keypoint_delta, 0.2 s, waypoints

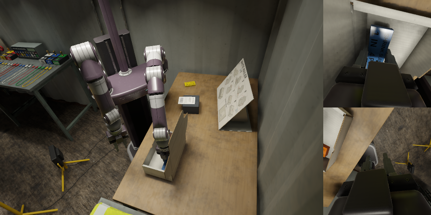R -316 779 572, -6 100 -4, -89 -8 -45, 34. L -71 886 540, 8 100 -2, -93 8 36, 49. Base. Camera 928, -9 67 73, 99 13 0

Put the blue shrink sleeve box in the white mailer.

R500500500 L500521501504499497495499500 B500500500
